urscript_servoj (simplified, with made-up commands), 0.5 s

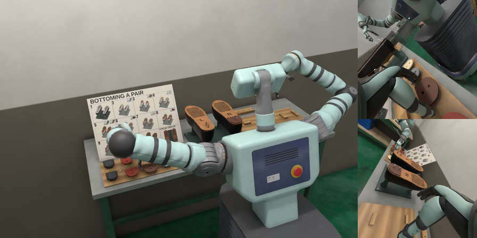R joints 70 89 -12 122 -96 98 154, 436 -224 227, 0 0 -100, 57 82 0, 81, tips 12 -10 103, 18 88 104, 3 89 105. L joints 40 117 -44 111 -50 75 58, 387 387 32, 0 0 -100, 8 100 0, 70, tips 13 2 104, 17 -80 105, 3 -81 105. Torso joints 119. Base. Camera -710 601 913, 82 -27 -51, -33 -94 -4
right: servoj([1.2302, 1.5481, -0.2028, 2.1250, -1.6840, 1.7131, 2.6905])
right: rq_move(0)
right: set_thumb([0.012, -0.010, 0.103])
right: set_index([0.018, 0.088, 0.104])
right: set_middle([0.003, 0.089, 0.105])
left: servoj([0.6931, 2.0463, -0.7618, 1.9371, -0.8778, 1.3142, 1.0112])
left: rq_move(34)
left: set_thumb([0.013, 0.002, 0.104])
left: set_index([0.017, -0.080, 0.105])
left: set_middle([0.003, -0.081, 0.105])
set_torso([0.119])
set_base([0.000, 0.000, 0.0000])

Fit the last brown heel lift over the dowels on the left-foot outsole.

left: servoj([0.6777, 2.0277, -0.7683, 1.9439, -0.8918, 1.2700, 1.0344])
left: rq_move(40)
left: set_thumb([0.013, -0.001, 0.104])
left: set_index([0.017, -0.078, 0.105])
left: set_middle([0.003, -0.078, 0.105])
